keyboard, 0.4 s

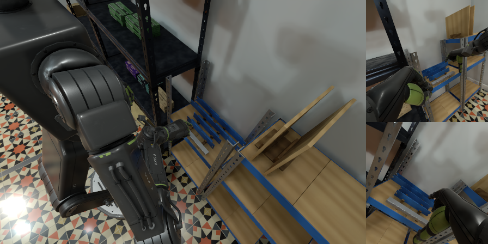R 26 661 390, 27 94 21, 75 -34 56, 72, tips 15 -12 123, 15 105 124, 6 44 75, -10 40 69, -22 38 65. L -221 603 509, 47 81 -34, -86 34 -37, 0, tips 14 -42 123, 22 -50 126, 4 -49 125, -12 -51 122, -28 -53 110. Base. Camera 828, 4 83 56, 100 -5 0

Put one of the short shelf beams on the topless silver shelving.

R> d18 f13 w13 k2 j1 x17 thumb 0 12 1 index 0 -13 1 ring 0 0 -1 little 0 -1 -2
